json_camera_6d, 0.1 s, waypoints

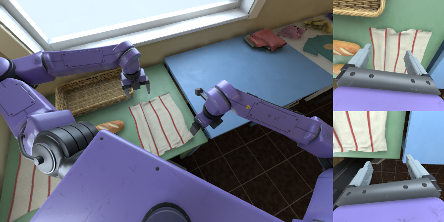R 149 63 527, -3 48 87, 82 -49 30, 87. L -136 -90 606, -1 47 88, 96 -25 14, 87. Base. Head 26 62. Camera 1425, 0 -47 -88
{"right": {"position": [0.149, 0.063, 0.527], "rotation": [-0.569, -0.728, 0.383, 0.822, -0.485, 0.298], "gripper": 0.087}, "left": {"position": [-0.136, -0.090, 0.606], "rotation": [-0.283, -0.845, 0.453, 0.959, -0.246, 0.140], "gripper": 0.087}, "base": [0.000, 0.000, 0.000], "head": [0.449, 1.081]}

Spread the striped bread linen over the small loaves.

{"right": {"position": [0.211, 0.047, 0.529], "rotation": [-0.626, -0.687, 0.369, 0.780, -0.549, 0.301], "gripper": 0.092}, "left": {"position": [-0.118, -0.104, 0.601], "rotation": [-0.260, -0.850, 0.458, 0.966, -0.228, 0.126], "gripper": 0.092}, "base": [0.000, 0.000, 0.000], "head": [0.447, 1.077]}
